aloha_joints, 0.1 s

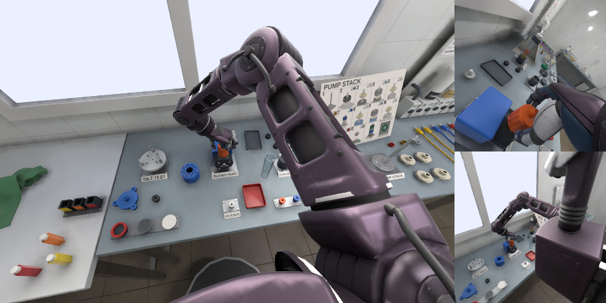R joints 107 6 -144 80 110 -81 162, 506 -132 138, 0 0 -100, -24 -97 0, 48, tips 13 9 104, 20 69 105, 6 70 105, -8 34 56, -18 33 50. Torso joints 763. Base. Head -18 52. Camera 123 -25 617, 58 -19 -79, -31 -95 0
[1.873, 0.098, -2.506, 1.399, 1.928, -1.417, 2.826, 0.60, 0.013, 0.009, 0.104, 0.020, 0.069, 0.105, 0.006, 0.070, 0.105, -0.008, 0.034, 0.056, -0.018, 0.033, 0.050, 0.763, 0.000, 0.000, 0.000, -0.313, 0.907]

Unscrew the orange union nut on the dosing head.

[1.872, 0.098, -2.506, 1.398, 1.925, -1.416, 2.821, 0.55, 0.013, 0.012, 0.104, 0.020, 0.066, 0.105, 0.006, 0.067, 0.105, -0.008, 0.034, 0.056, -0.018, 0.033, 0.050, 0.763, 0.000, 0.000, 0.000, -0.312, 0.906]
